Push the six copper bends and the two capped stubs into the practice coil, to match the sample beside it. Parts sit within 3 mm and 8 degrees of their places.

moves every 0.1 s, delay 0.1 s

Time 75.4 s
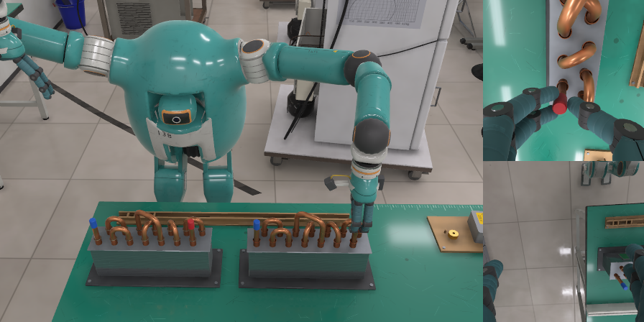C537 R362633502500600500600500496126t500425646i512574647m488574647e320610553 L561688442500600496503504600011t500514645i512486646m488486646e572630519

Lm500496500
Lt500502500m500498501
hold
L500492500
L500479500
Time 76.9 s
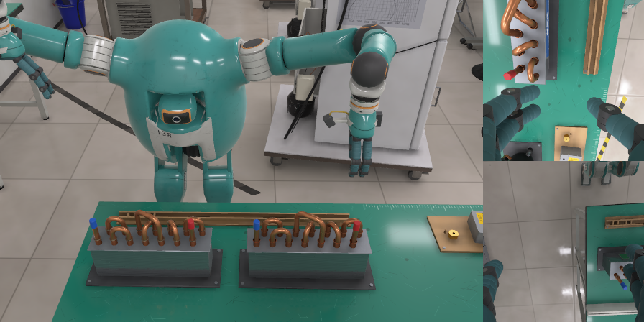C537 R362633502500600500600500496126t500425646i512574647m488574647e320610553 L561663468500600499503501600049t500534645i512467647m488467647e580621538

hold
hold
hold
hold
hold
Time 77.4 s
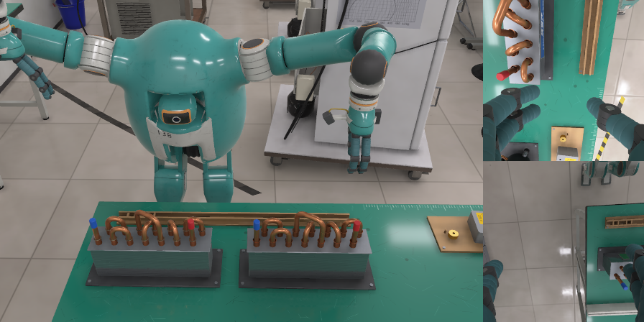C537 R362633502500600500600500496126t500425646i512574647m488574647e320610553 L561663470500600499503501600049t500534645i512467647m488467647e581621541

hold
hold
hold
hold
hold
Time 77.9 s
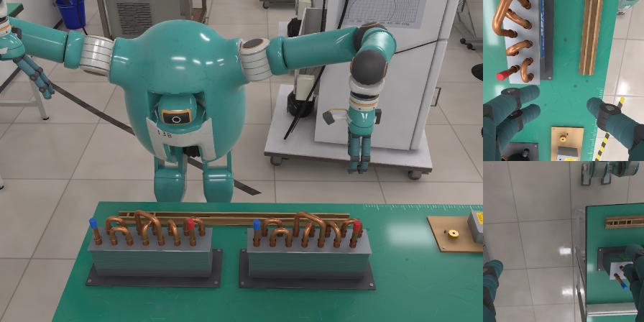C537 R362633502500600500600500496126t500425646i512574647m488574647e320610553 L561663470500600499503501600049t500534645i512467647m488467647e581621541

hold
hold
hold
hold
hold
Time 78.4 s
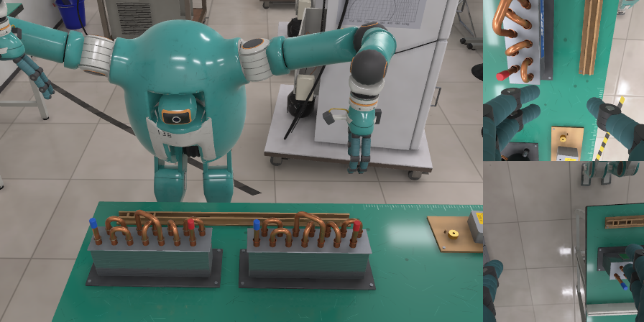C537 R362633502500600500600500496126t500425646i512574647m488574647e320610553 L561663470500600499503501600049t500534645i512467647m488467647e581621541

done
